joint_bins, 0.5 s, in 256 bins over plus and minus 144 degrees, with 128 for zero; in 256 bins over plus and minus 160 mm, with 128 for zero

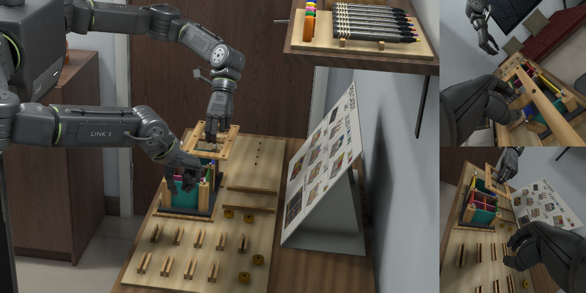R joints 99 67 -111 110 96 -40 -12, 501 -234 160, 0 0 -100, 64 77 0, 16, tips 13 25 104, 20 54 105, 5 53 105, -8 33 55, -18 33 50. L joints 79 37 -87 86 112 -59 -51, 525 72 145, -3 -3 -100, 1 100 -3, 17, tips 11 -26 104, 19 -55 105, 5 -56 105, -9 -36 47, -18 -35 43. Torso joints 784. Base. Camera 726 -1442 868, -11 89 -44, 99 14 4

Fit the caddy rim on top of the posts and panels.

128 128 128 128 128 128 128 52 128 128 128 128 128 128 128 128 128 128 128 128 128 128 128 128 124 127 132 123 131 136 7 129 127 128 128 128 128 128 128 128 128 128 128 128 128 128 128 128 128 128
